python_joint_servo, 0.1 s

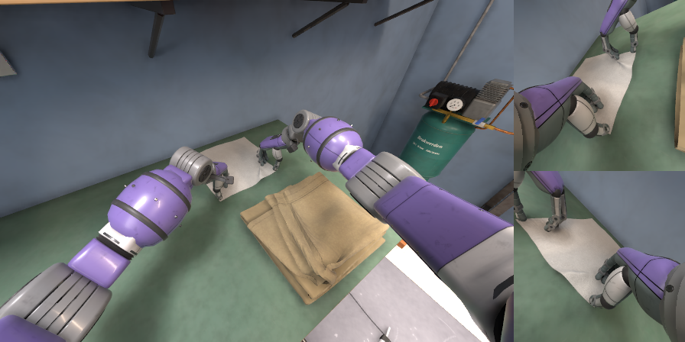R joints 88 24 -39 36 73 -57 -46, 697 -243 16, 3 2 -100, 79 62 4, 34, tips 14 22 124, 21 71 126, 4 71 126, -13 72 122. L joints 78 5 -54 69 28 -63 23, 628 -57 16, 2 -1 -100, -90 43 -3, 34, tips 15 -23 124, 21 -71 126, 4 -71 125, -12 -72 122. Torso joints 409. Base. Head -18 42. Camera 173 -26 496, 71 -23 -67, -31 -95 0
right.servo_j([1.529, 0.427, -0.689, 0.634, 1.266, -1.001, -0.808])
right.gripper.move(0.034)
right.move_thumb(0.014, 0.022, 0.124)
right.move_index(0.021, 0.071, 0.126)
right.move_middle(0.004, 0.071, 0.126)
right.move_ring(-0.013, 0.072, 0.122)
left.servo_j([1.369, 0.094, -0.936, 1.198, 0.483, -1.094, 0.400])
left.gripper.move(0.034)
left.move_thumb(0.015, -0.023, 0.124)
left.move_index(0.021, -0.071, 0.126)
left.move_middle(0.004, -0.071, 0.125)
left.move_ring(-0.012, -0.072, 0.122)
torso.move(0.409)
base.move(0.000, 0.000, 0.000)
head.move(-0.316, 0.735)

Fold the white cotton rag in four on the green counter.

right.servo_j([1.536, 0.410, -0.685, 0.589, 1.273, -0.991, -0.840])
right.move_thumb(0.015, 0.022, 0.125)
right.move_index(0.021, 0.072, 0.126)
left.servo_j([1.366, 0.088, -0.938, 1.178, 0.481, -1.079, 0.395])
left.move_index(0.021, -0.072, 0.126)
head.move(-0.314, 0.732)
